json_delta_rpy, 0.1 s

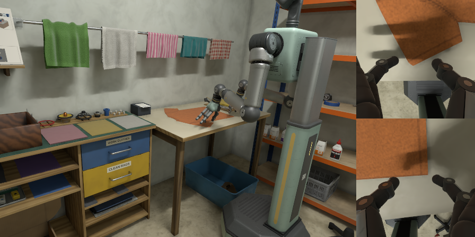R 496 -202 817, 29 -2 -96, -8 -100 0, 55, tips 0 -37 145, 23 103 129, 0 36 147, -23 98 133. L 441 149 811, 29 -1 -96, -7 -100 -1, 55, tips 0 37 145, 23 -99 132, 0 -36 147, -23 -99 132. Base. Camera -583 1369 1286, 71 -64 -29, -66 -75 6

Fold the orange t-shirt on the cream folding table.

{"right": {"position": {"x": 2.9, "y": 1.7, "z": -4.5}, "grip": 0.36, "thumb": {"thumb_x": 0.0, "thumb_y": 1.4, "thumb_z": 0.0}, "middle": {"middle_x": 0.0, "middle_y": -1.4, "middle_z": 0.0}}, "left": {"position": {"x": 1.8, "y": -2.7, "z": -5.3}, "grip": 0.37, "thumb": {"thumb_x": 0.0, "thumb_y": -1.6, "thumb_z": 0.0}, "middle": {"middle_x": 0.0, "middle_y": 1.4, "middle_z": 0.0}}}
